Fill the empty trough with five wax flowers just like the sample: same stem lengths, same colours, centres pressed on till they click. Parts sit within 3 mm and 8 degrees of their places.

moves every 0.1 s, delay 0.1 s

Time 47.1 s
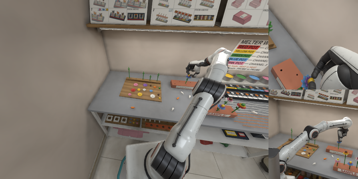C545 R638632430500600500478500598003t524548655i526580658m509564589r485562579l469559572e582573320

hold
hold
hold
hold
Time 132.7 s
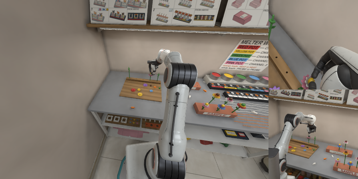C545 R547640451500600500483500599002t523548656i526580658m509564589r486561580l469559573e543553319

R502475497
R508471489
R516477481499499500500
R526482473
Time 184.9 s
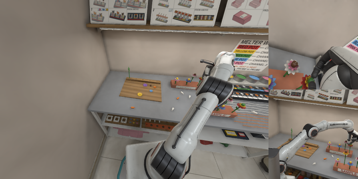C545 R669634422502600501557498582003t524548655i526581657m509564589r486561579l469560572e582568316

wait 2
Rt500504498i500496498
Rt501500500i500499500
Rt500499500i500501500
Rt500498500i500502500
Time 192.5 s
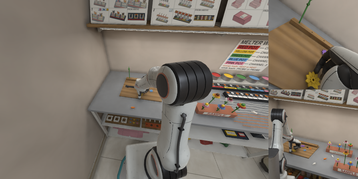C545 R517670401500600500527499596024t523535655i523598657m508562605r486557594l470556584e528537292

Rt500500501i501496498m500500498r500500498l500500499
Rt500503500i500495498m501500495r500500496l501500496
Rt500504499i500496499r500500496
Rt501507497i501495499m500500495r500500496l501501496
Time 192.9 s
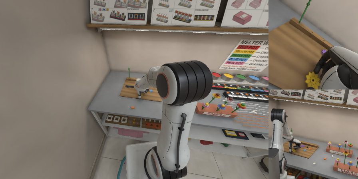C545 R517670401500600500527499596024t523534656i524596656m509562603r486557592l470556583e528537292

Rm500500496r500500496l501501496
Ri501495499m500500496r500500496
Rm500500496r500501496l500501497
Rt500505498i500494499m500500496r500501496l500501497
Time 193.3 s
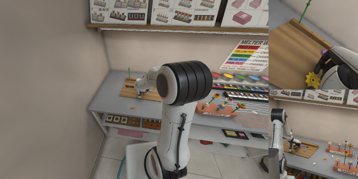C545 R517670401500600500527499596022t523535655i524596656m509562597r486557587l470557578e528537292

R500497500m500500496r499501496l500501497
R500487501m500500496r499501496l500501497
R499476504
R494470513500499500500m500501497r500502498l500501498
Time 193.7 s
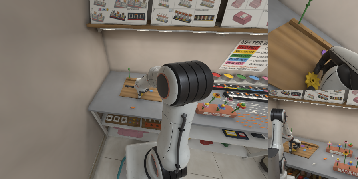C545 R517666402500600501528499596023t523535655i524595657m509562592r486558582l470558574e529536289

R489470523
R485472533500499500500
R482472538500498500500m500501499r499502499
R481470539
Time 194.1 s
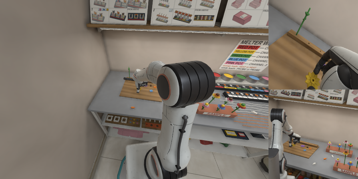C545 R513655411500600500526499596023t523535655i524595657m509563589r486560580l469559572e528537292

R482468537
R483468537501499501500
R483469538501498501500
R483470538
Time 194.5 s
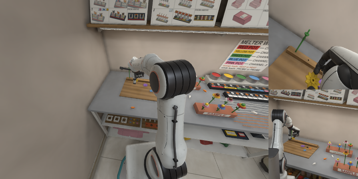C545 R505642428500600500525500597023t523535655i524595657m509564589r485561580l469559572e525541301

R482470538501499500500
R482469538501499500500
R483469537501498500500
R484471535
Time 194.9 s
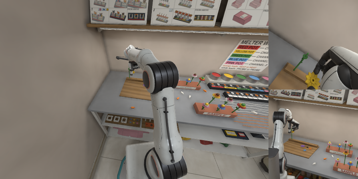C545 R497630444500600499523501597023t523535655i524595657m509564589r485561580l469559572e521549313

R486474532
R489479526502499501500
R492484519
R495489512
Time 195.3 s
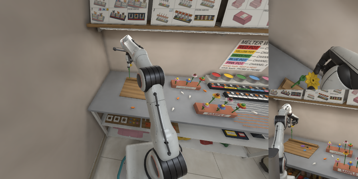C545 R490618459500600499521501598023t523535655i524595657m509564589r485561580l469559572e516563327

R497494507
R499496504
hold
R501498500
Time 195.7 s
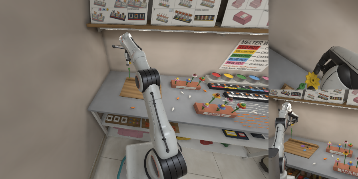C545 R489616462500600500521500598023t523535655i524595657m509564589r485561580l469559572e515566330

hold
hold
hold
R500509499
R500519499
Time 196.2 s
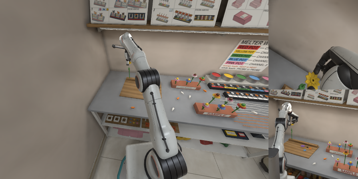C545 R489616463500600501521500598023t523535655i524595657m509564589r485561580l469559572e515566330

R500522499
R500517499t502505498
R500512498
R501510498
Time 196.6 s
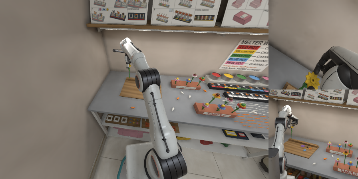C545 R488625463500600500521500598024t524535654i524595657m509564589r485561580l469559572e515565329

R501504499
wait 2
R501499499
R501500499
R501504499t500505499
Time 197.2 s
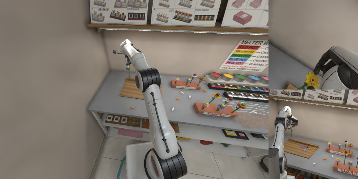C545 R488627462500600500521500598024t525535654i524595657m509564589r485561580l469559572e515565329

R501508499
R501509499
R501508499
R501504499
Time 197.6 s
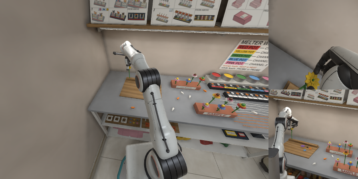C545 R488630462500600500521500598024t524534655i524595657m509564589r485561580l469559572e515565329

hold
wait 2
Rt500504499i501496499
Rt500501500i500499500
Rt500499500i500501500
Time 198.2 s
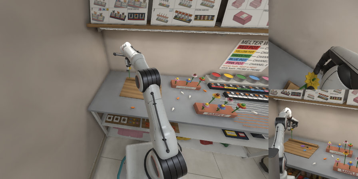C545 R488632463500600500521500598024t524534655i524595657m509564589r485561580l469559572e515565329

Rt500499500i500501500
Rt500498500i500502500
Rt500497500i500503500
Rt499494505i498507503m500499503r500499502l500499502
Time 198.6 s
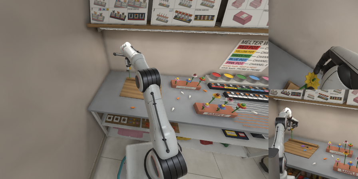C545 R488632462500600500521500598026t524533655i524597657m509564589r485561580l469559572e515565329

Rt498496504m500499508r500498506
Rt499499502i499504502m500498512r500498505l501497507
Rm500498510r500498509l501498505
Rm500500508l502497505
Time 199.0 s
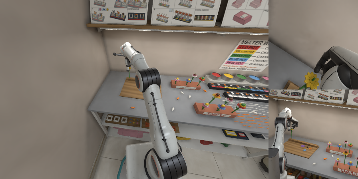C545 R488632463500600500521500598033t523528659i522603660m509562596r486559584l469558575e515565329

Rm500501505r500499507l501499506
Rm500501503r500500503
Rm500500502r500500503
R501497499
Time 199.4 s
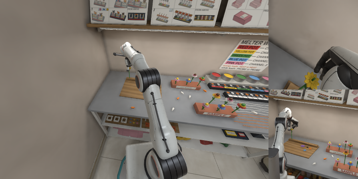C545 R488632462500600500521500598032t523529658i522603660m509562605r486557593l470555583e515565329

R501486499l500500501
R501475499
R506474497500498500500
R512482493500496500500
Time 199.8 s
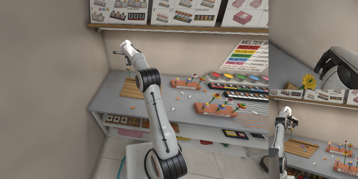C545 R488626462500600501521499598032t523529658i522603660m509562606r486557594l469555584e515565329

R523498489500493500500
R532511484500490500500
R539521480500488501500
R543523478500487501500
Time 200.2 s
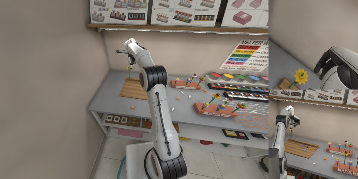C545 R497625458501600500510500599032t523529658i523603660m509562606r486557594l469555585e521557323

R545523478500487500500
R545522478500486500500
R545522477499486501500
R545523478499487501500
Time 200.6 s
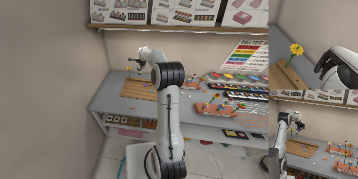C545 R517637448501600501487499599032t523529658i523604660m509562606r486557594l469555585e533548314

R544524478499487501500
R543524478499487501500
R544523478499486500500
R544523478500486500500
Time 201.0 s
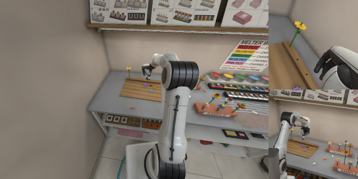C545 R534646439500600501469499595032t523529658i523604660m509562606r486557594l469555585e539547312

R543523478500487500500
R542523479499487500500
R533520484499489500500
R522515489499493500500
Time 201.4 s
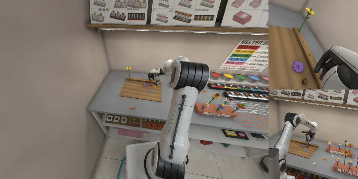C545 R552656430500600501450499587032t523529658i523604660m509562606r486557594l469555585e548549313

R511509493499496500500
hold
hold
R500499499
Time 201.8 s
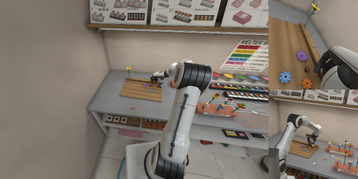C545 R558661427500600501444499583032t523529658i523604660m509562606r486557594l469555585e551551315

R500500499t500504497i501497497
R500506499t501506497i501495497
R500512500i501495497
R500515500i500496499
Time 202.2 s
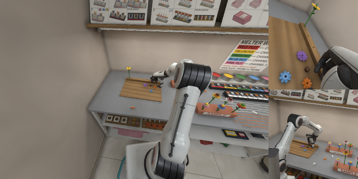C545 R558662427500600500444500583027t523533656i523601657m509562606r486557594l469555585e551551315

R500514499i500497500
R499513498500501500500
R499510499t500501500
hold
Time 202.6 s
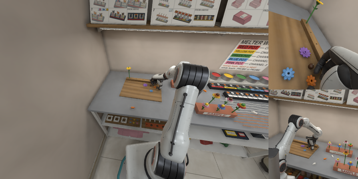C545 R558668427500600500444500583023t524535655i524597657m509562606r486557594l469555585e552553318

R500500499
Rt500501500
hold
Rt500503500i500497500
Rt501505500i501495500
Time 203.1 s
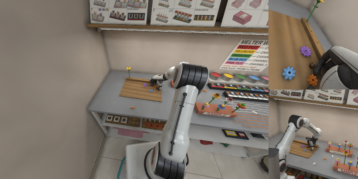C545 R558670427500600500445500583021t524537655i524596657m509562606r486557594l469555585e552554318

Ri501495500
Ri501495500
Rt500502500i500495500
Rt500502500i500495500
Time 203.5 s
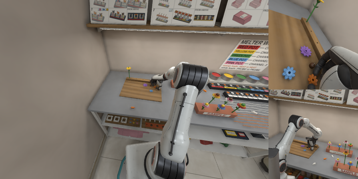C545 R558670427500600500445500583014t525541655i525590657m509562606r486557594l469555585e552554318

Rt500498500i500499500
Rt500500499i501498499m500500499r500500499l501501499
Rt500503498i501496497m500499495r500500496l501501496
Rt500505498
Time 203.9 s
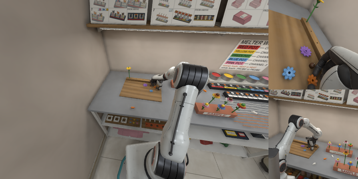C545 R558670427500600500445500583013t525541654i525588656m509562604r486557593l470556583e552554318

Rt500506498i500494498m500500495r500500496l501501496
Ri500495499m500500495r500500496l501501496
Rr500500496
Rm500500496r500501496l500501497
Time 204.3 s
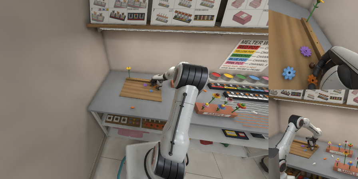C545 R558670427500600500445500583011t524542654i525587656m509561598r486557588l470557579e552554318

Rm500500496r500501496l500501497
R500498500m500500496r500501496l500501497
R499488500m500500496r500501496l500501497
R496477501
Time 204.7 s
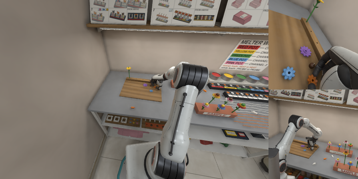C545 R558669427500600500445500583010t524542654i525587656m509561593r486558583l470558575e552553318

R487471506500502500500t501505499m500501497r500501497l500501498
R476473511500504500500
R467475515500505499500m500502498r499502498
R461477518500506499500
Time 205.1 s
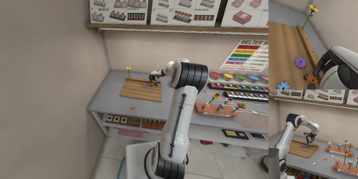C545 R551658431500600500448500586011t525542654i525587656m509562590r486559580l469559572e549551315

R459475519500506500500
R460473519500506500500
R462472518501506500500
R461473518501506500500
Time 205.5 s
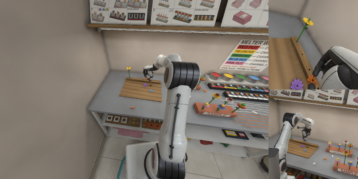C545 R534647440500600499457501590011t525543655i525587656m509563589r485560579l469559572e541550316

R461473518501506500500
R460474519501506500500
R460474519501507500500
R461475519501507500500
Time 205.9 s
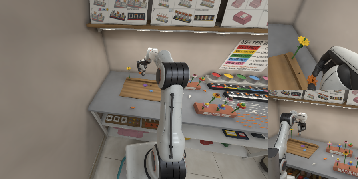C545 R517636448500600499466501594011t525543655i525587656m509563589r485560579l469559572e534551318

R461474518501506500500
R462474518501506500500
R463475518501506500500
R465477517501505500500
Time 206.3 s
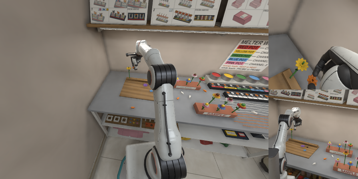C545 R500625457500600499475501597011t525543655i525587656m509563589r485560579l469559572e527556323

R473483512501504500500
R483489508501503500500
R491493505
R494495502
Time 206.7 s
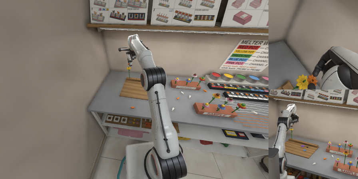C545 R490619462501600500481501598011t525543655i525587656m509563589r485560579l469559572e521564329

R498497500500500501500
R499498500
hold
hold
